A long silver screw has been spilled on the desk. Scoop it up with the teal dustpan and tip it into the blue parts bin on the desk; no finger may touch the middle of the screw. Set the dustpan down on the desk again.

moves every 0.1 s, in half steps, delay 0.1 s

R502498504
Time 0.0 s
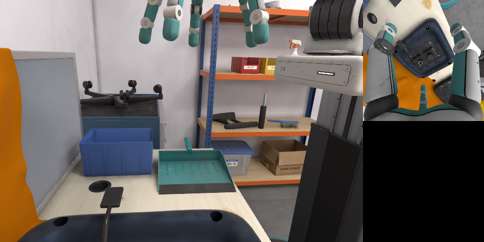C516 R509491333500600500512500401158t500410647i585472647m553573647r447573647l415472647e581388393

R502506520500498500500t500504500i496501500m498497500r502497500l504501500
R501520548500494500500t500507500i493502500m496494500r504494500l507502500
R502532572502492500500t500510500i491503500m494492500r506492500l509503500
R502540586502490500500t500504501i494502502m496495502r504495502l506502502
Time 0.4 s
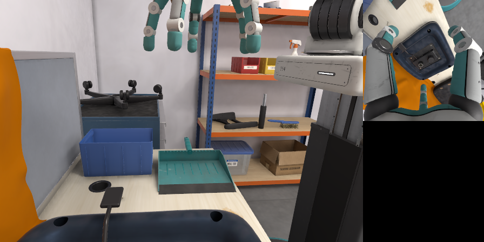C516 R509496342500600501515501401149t500418647i578474647m548567647r452567647l422474647e582387396

R502544594502488500500t500515503i478507504m486481504r514481504l522507504
R503544596502488500500t500498499i499500499m500499499r500499499l501500499
R502544594504490500500t500499499i503499498m502502498r498502498l497499498
R502542594504490502500t500502499i497501499m498498499r502498499l503501499
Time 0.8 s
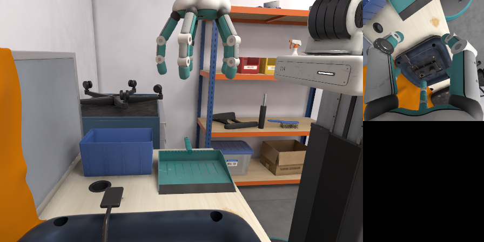C516 R510505361501600502523501403131t500423648i568477649m542558649r458558649l432477649e583386401

R502542594502488502500t500520501i474509500m484478500r516478500l526509500
R502544594502488500500t500499499i504499499m502503499r498503499l496499499
R502546594504488500500
R502544594504488500500
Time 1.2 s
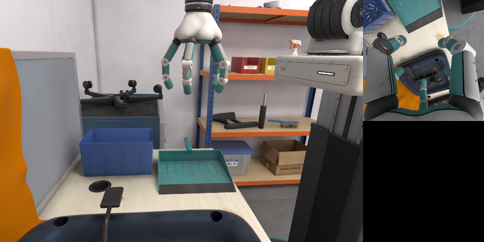C516 R510516384501600504533503406128t500425647i568478648m542557648r458557648l432478648e581386406

R502544594504490502500
R500544595504490502500
R500544595504488500500t500499500
R503544596504488500500
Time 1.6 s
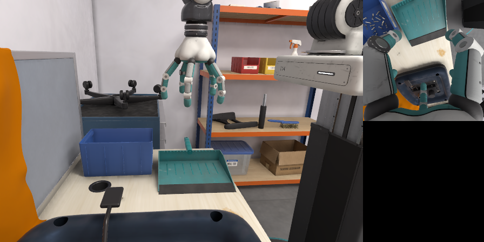C516 R510525402501600506540505409141t500422647i575476647m546563647r454563647l425476647e578386410

R502544594502490502500
R502544594502490502500
R502544594504488500500
R500544595504488500500
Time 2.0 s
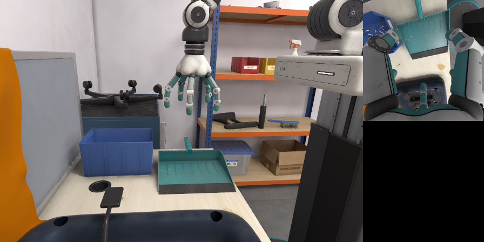C516 R511536423500600507548506412141t500421647i575476647m546563647r454563647l425476647e570389416

R500544595504488502500
R500544595504490502500
R500546593504490502500
R500550591504488500500
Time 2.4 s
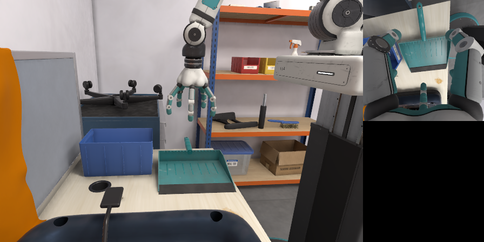C516 R511546444500600509555507417141t500421647i575476647m546563647r454563647l425476647e562395425

R501558582504486500500
R502572568504486502500
R501572548504488502500
R501560528504492502500
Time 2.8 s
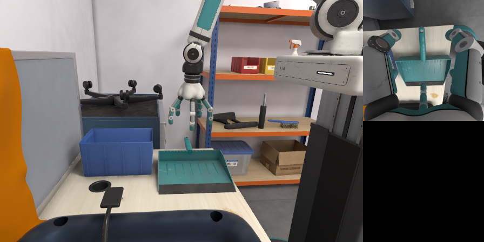C516 R511562461499599511565509424141t500421647i575476647m546563647r454563647l425476647e550407439

R500538514504494502500
R501516506
hold
hold
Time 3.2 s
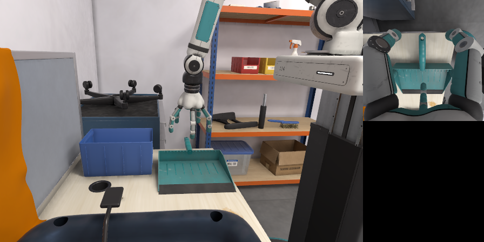C516 R511568464498599512567510426141t500421647i575476647m546563647r454563647l425476647e547411441

hold
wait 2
R502496500
hold
hold
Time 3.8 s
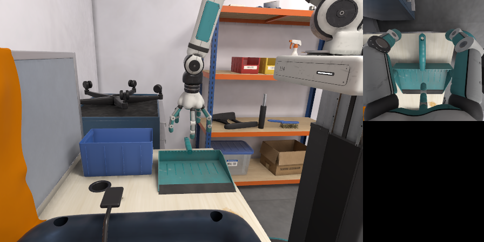C516 R511567463498599512567510426141t500421647i575476647m546563647r454563647l425476647e547411441

R502504500
R500532498
R496558496
R498568496
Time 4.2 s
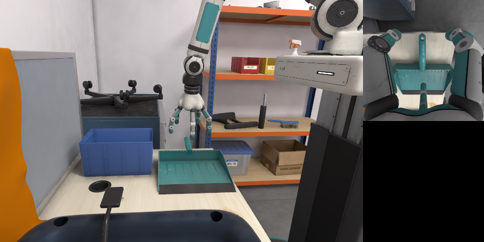C516 R511571463498599512567510426141t500421647i575476647m546563647r454563647l425476647e545413442

R500562498
R502546500
R502530500
R500514500
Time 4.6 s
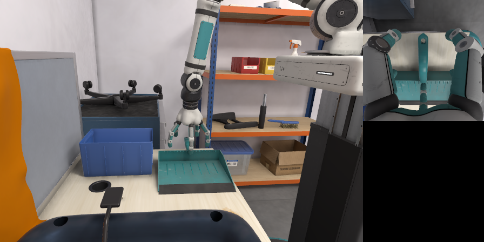C516 R510584463499599512567510426141t500421647i575476647m546563647r454563647l425476647e538424444

R502504500
hold
hold
Rt500509500i492503500m495493500l508503500
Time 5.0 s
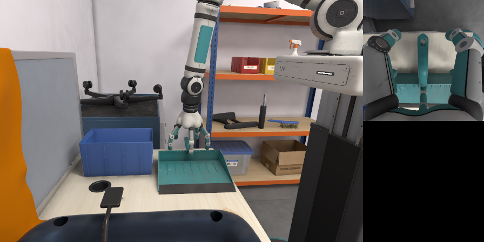C516 R510586463498599512567510426141t500421647i575476647m546563647r454563647l425476647e537426445

Rt500528503i483506502m489485502l517506502
Rt500528502i483506502m489485502l517506502
Rt500526500i483505501m490486501l517505501
Rt500516497i483505499m491487500l515505500
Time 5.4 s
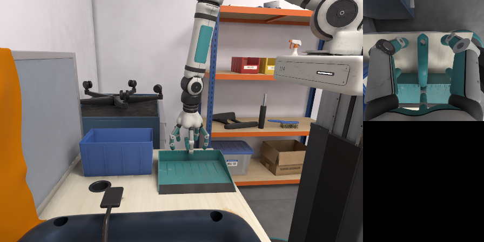C516 R510586463498599512567510426116t500444649i562480648m538552648r454563647l438480648e537426445

Rt500510498i483505499m491488500l514504500
Rt500503499i485505499m492489500l513504500
Ri488504499m493490500l512504500
Rm493490499l512504499
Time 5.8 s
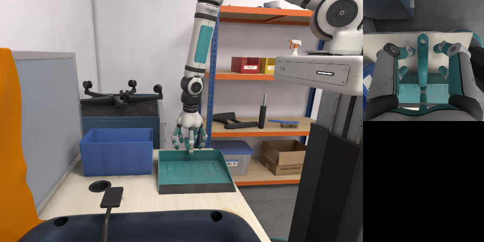C516 R510586463498599512567510426093t500459647i541487648m526536649r454563647l457486649e537426445

Rm493490499l512504499
Rm493490499l512504499
Rm495493499l509503499
Rt500502500i498501500m498497499r501499500l503501499
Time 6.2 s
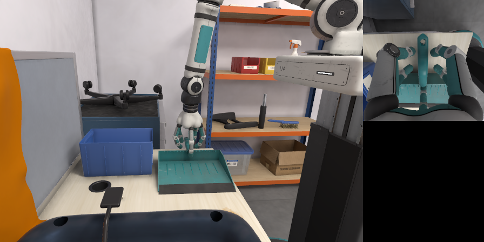C516 R510586463498599512567510426085t500459647i535488647m519526648r454563647l469490648e537426445

Rt500505500i495502500m497497499r502497500l504501499
Rt500505500i495502500m496495500l506502500
Rt500505500i494502500m496495500r502497500l506502500
Rt500505500i494502500m497495500r503497500l506502500
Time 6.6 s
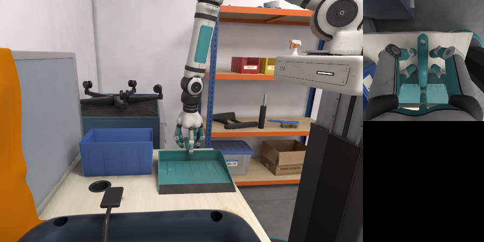C516 R510586463498599512567510426076t500463647i532490647m515521647r455561647l475492647e537426445

Rt500505500i494502500m496495500r503496500l506502500
Rt500505500i494502500m496495500l506502500
Rt500500499i499500499m496495499r502496500l506502499
Rt500499500m496494499r503496500l501500499
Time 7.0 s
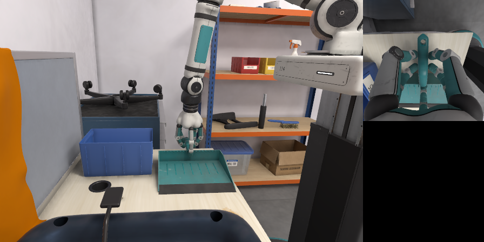C516 R510586463498599512567510426064t500469647i526492648m510515648r459557647l482494648e537426445

Rt500501500i497500499m498498499r500499500l503501498
Rt500514495i481505492m489486490r510486500l518507489
Rt500525488i468510481m481475477r521471496l532512477
Rt500531482i461511471m476468465r529460490l540515465
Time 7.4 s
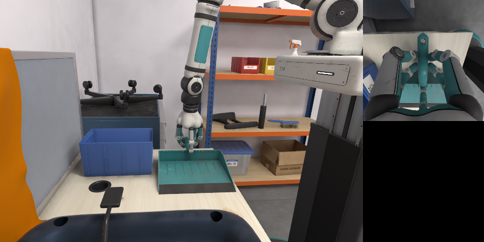C516 R511586463498599512567510426058t500471646i523496646m510512647r461554647l484493647e537426445

R500496500t500527484i465504475m473470465l537518466
R500492502i466500477m471472466r526467490l533522467
R500478502t500523486i466498477m471473466l532524468
R500462500500502500500i466497477m470473466r527469490l531525467
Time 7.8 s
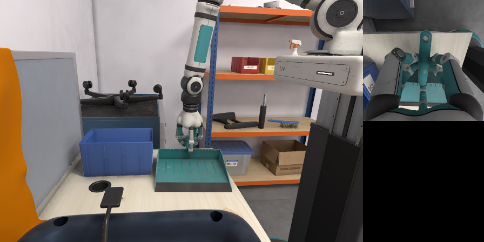C516 R511585463499599512567510426051t500476644i520501643m513509646r463549647l488490645e538424445

R500434500
R504408500i466495478r529469490l531526468
R504396498
R504394498i465493478m469473466l530527468
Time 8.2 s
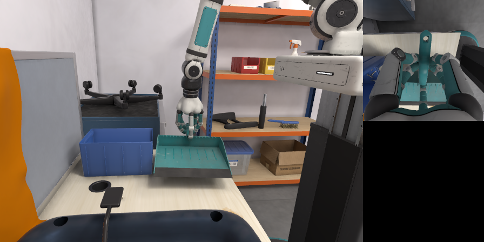C516 R510566463498599513566511426052t500476644i520501644m513510646r464549647l488491645e547410440

R502398500m468474465l530528467
R502408500t501522487i465492478r529468489
R502444500i465491478l529528468
Rt501522487i465490478l529529468
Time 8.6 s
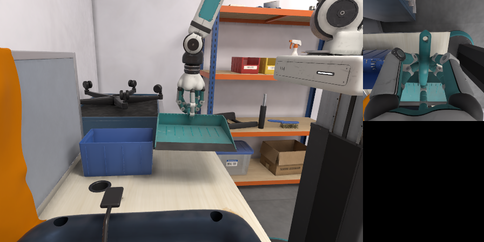C516 R510549463498599513566511426052t500476644i520501644m513510646r464550647l488491645e558399436

Rt501522487i465489478m467474464r530468488l528530468
hold
Rt501522487i465487478m466475464l528530468
hold
R505496489496506500500t501521487i464485478r530468488l527531468
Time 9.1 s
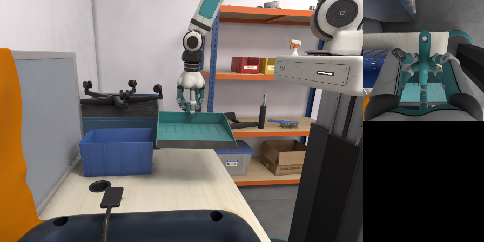C516 R510548463499599513566510426052t500476644i520501644m513510646r465550647l488492645e559398435

R511496473496516500500
R517496456498524500500t501521488m465475463l527533468
R520496445498530498500
R521498439498534498500t501521488m464475463r530468488l526534468
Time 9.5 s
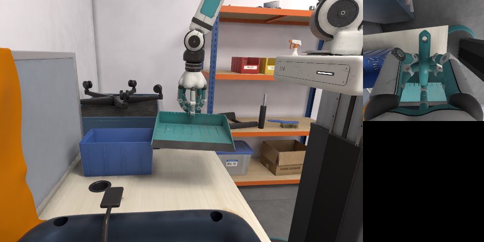C516 R513548456500599513555510417052t500476644i520501644m513510646r465551647l488492645e560397431

R521498437498536500500t501521488
R521496439498536500500t501520488m464476462r531467487
R521496439496536498500t502520489i464484479m463476462l525535468
R521496439496534498500t502520489i465484479
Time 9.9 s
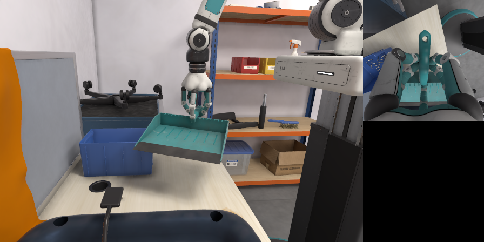C516 R517548444504599513534511406052t500476644i520501644m513510646r465551647l488492645e561395426

R522496441498534500500t502520489l525536468
R524498441498536500500t502520489
R521498439496536500500t502519489m462476461r531466486l524537467
R521496439496534500500t502519489
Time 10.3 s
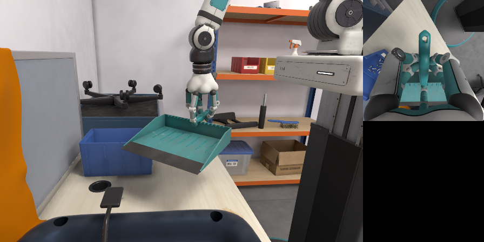C516 R522548428508599511504510401052t500476644i520501644m513510646r465551647l488492645e562394418

R522496441496534500500t502519489
R522496441498536500500t502519490m461477461l524537468
R522496441498536500500t502519490
R522496441496534500500t502519490
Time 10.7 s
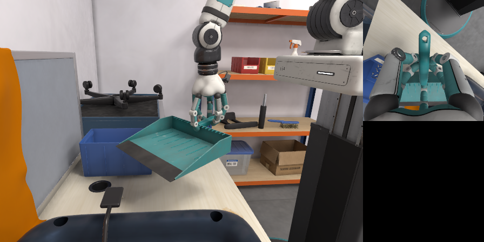C516 R526547414511599508477511403052t500476644i520501644m513510646r465551647l488492645e563393412

R522496441496534500500t502519490
R520496441498534500500t502519490
R520496441498534500500t502519490
R520496441496536500500t502519490
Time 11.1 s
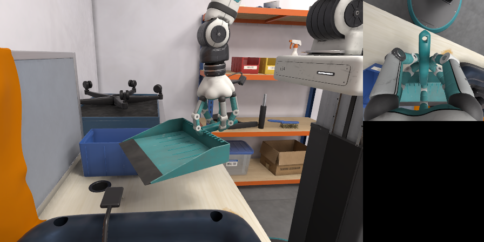C516 R530547400514599505452511413052t500476644i520501644m513510646r465551647l488492645e565393406

R522496443496536500500t502519490
R519496452498530502500t502519490
R514496464498520502500t503519490
R508496481498512502500t503519490
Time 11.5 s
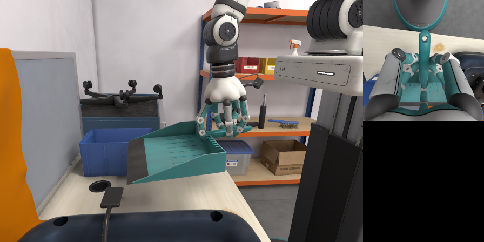C516 R534547388515599502432511427052t500476644i520501644m513510646r465551647l488492645e566393401

Rt503518490
Rt503518490
Rt503518490
Rt503518490
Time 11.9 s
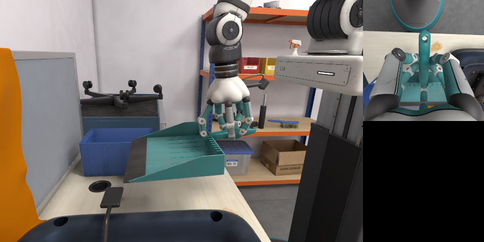C516 R535547387515599501430511430052t500476644i520501644m513510646r465551647l488492645e567393401

Rt503518490l524538468
Rt503518490r531467486
Rt503518490
R502498504500500504500t503518490
Rt503518490
Rt503518490r530467486
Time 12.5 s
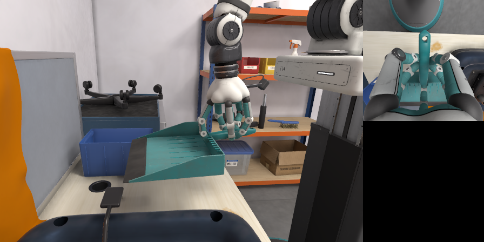C516 R535547387514599501430511430052t500476644i520501644m513510646r465551647l488492646e567393401

Rt503518490m461478461
Rt503518490
R500504502t503518490e502506502
R500516502t503518490i464485478e502518502
R502528504t503518490e502532502
R502538504t503518490e498540500
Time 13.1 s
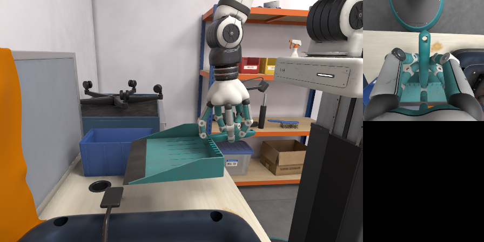C516 R534550387514599501430511430052t500476644i520501644m512510646r465551647l488492646e566397401

R502546502t503518490l524538467e492544497
R502544502t503518490r529467487e494544497
R502540502t503519489e498542498
R502536504502500498500t504519489l524538467e498542498
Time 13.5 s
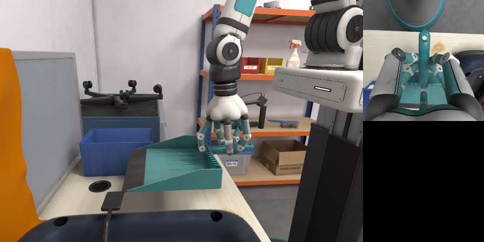C516 R534560387512599500429509430052t500475645i520500644m512510646r465550645l487492646e566406401

R502538504t504520489e496542498
R502538502t504520489e496544496
R502538500t504521488m461479462r529469489e496544496
R502538502t504521487e493544495
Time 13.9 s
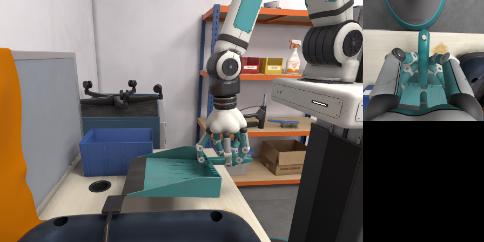C516 R535568387511599499429508430052t500474646i520500644m512509646r465549644l487491646e566412401

R502538502t504522487m461479463r528469490e491544495
R502538502t504522487r527470491e491544495
R502540502t504523487e489546495
R502536502t504523487m461480464r527469491e491546495
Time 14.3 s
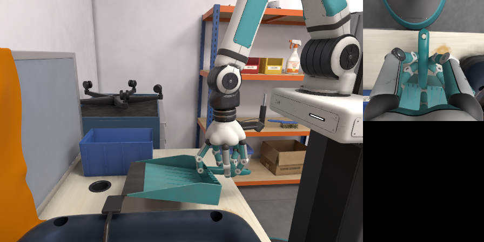C516 R534576387510600499429506430052t500473646i520500644m512509645r466550644l486491646e567420401

R504528502t504524486r526469492l526538466e500540498
Rt504525485l526538465e496526496
R504506504t504525485r525469492l527538464
Rt504525485
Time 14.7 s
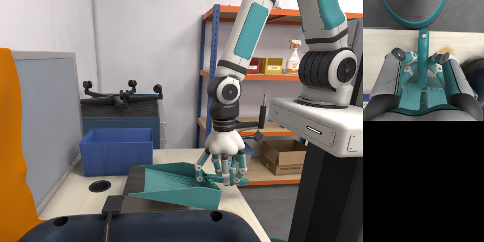C516 R534581387509600498429505430052t500472647i520500644m512509645r466550643l486492647e569426402

Rt504525485
R504504502t504525485m461481465
Rt504525484
R504490502t504525484r524469492
R504474502t504525484
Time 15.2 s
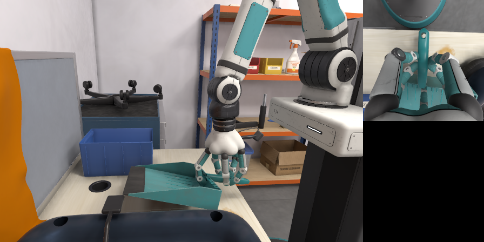C516 R534581387509600498429505430052t500472647i520500644m512509645r466550643l486492647e569426402

R502462504t504525484
R501458506t504525485r525468491
R503464512t504525485
R508472519t504525485
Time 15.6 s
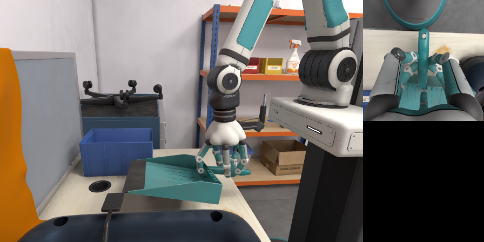C516 R535573387511599499430507429052t500473646i520500644m512509645r466550644l486492647e577422405

R513484523t504524485m461481466
R514494521t504522487r527467489
R512498515t504522487i465484477m462479464
R505498508t504522488r528467489l527536465
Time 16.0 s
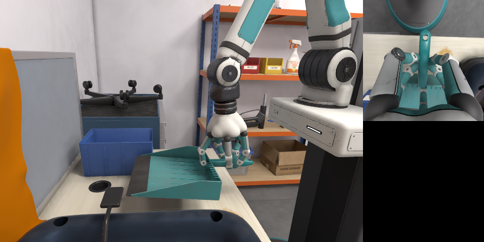C516 R537570391514599501430511430052t500475644i519501644m510511646r464550645l486493646e579421406

Rt504521488
Rt504521488
Rt504521488
Rt504521488
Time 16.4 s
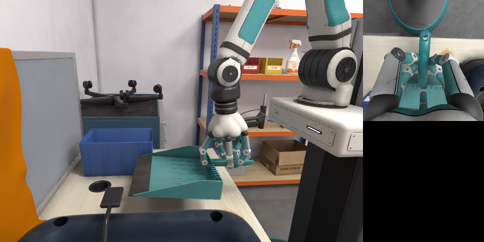C516 R538570392515599501430511430052t500475644i519501644m510511646r464550645l486493646e579421407

Rt504521488
R498508498502500500500t504521488r529467489
R495522492504498496500t504521488
R491532489507498493500t504521488
R488538485509498491500t504521488m462478464
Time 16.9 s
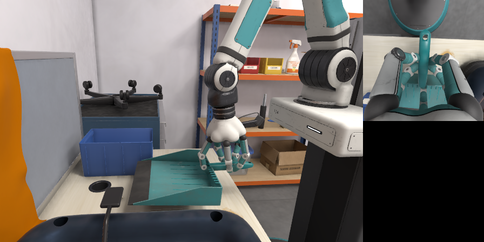C516 R537574391518598504431515430052t500475644i519501644m511511646r464550645l486493646e575423405

R488536485507498491500t504521488
R493528491505498493500t504521488
R496514496504498498500t504521488
Rt504521488r529468488
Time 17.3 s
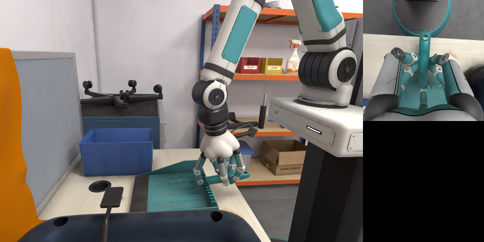C516 R535582388526596510433525430052t500475644i519501644m511511646r464550646l486493646e563430399

R500498500t504521488
Rt504521488
Rt504521488
Rt504521488
Rt504521488
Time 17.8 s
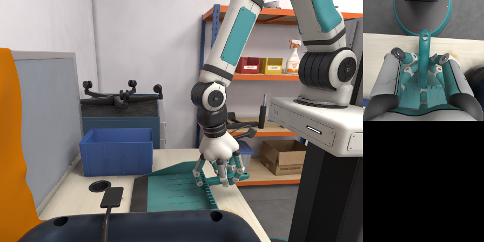C516 R534582388526596510434525430052t500475644i519501644m511511646r464551645l486493646e562431398

R492502499502500502500t504521488
R479508496506502501500t504521489
R467506494t504521489
R457500495t504521488
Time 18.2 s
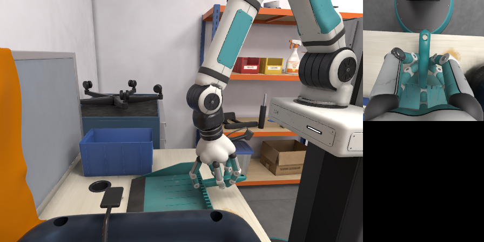C516 R530583387526596513433527431052t500475645i519501644m511511646r464551645l486493646e558433396

R453498497t504521488
R453498495t504521488
R451498495t504521488
R451498495t504521488
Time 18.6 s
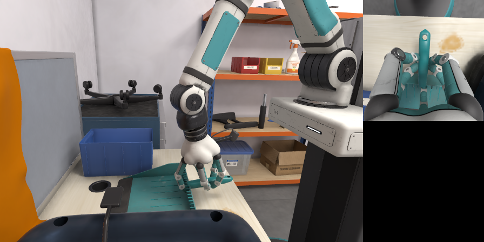C516 R520583385526596512433527431052t500475645i519501644m511511646r464551645l486493646e555436396

R468498498502500502500t504521488
Rt504521488
Rt504521488
R502496502500500500500t504521488
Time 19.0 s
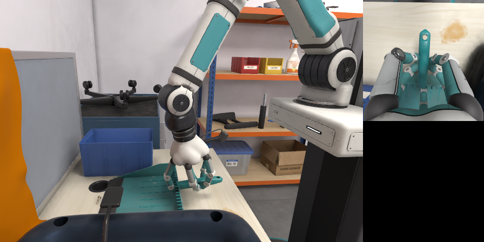C516 R515583385526596513433527431052t500475645i519501644m511511646r464551645l486493646e552439396

Rt504521488
Rt504521488
Rt504521488
R496498502t504521488
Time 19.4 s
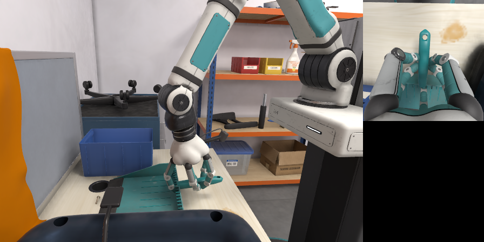C516 R515583385526596513433527431052t500475645i519501644m511511646r464551645l486493646e552439396

R478500500500500500500t504521488
R457500497498500500500t504521488
R449502496496500500500t504521488
R449502498t504521488
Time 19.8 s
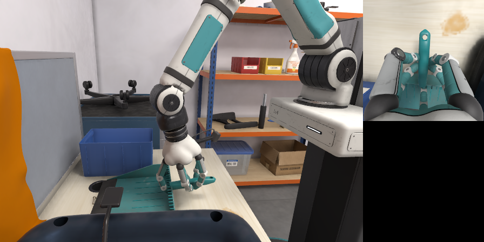C516 R507584384526596511433526430052t500475645i519501644m511511646r465551645l486493646e548442396

R449500498498502500500t504521488
R449498496t504521488
R449498494t504521488r528467489
R447498494t504521488
